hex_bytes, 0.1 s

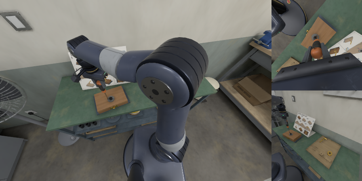R -200 408 321, 0 100 1, -97 0 23, 31. Camera 1442, 0 82 57, 100 0 0

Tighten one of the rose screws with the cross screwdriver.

7F8806800808816ACCCDA
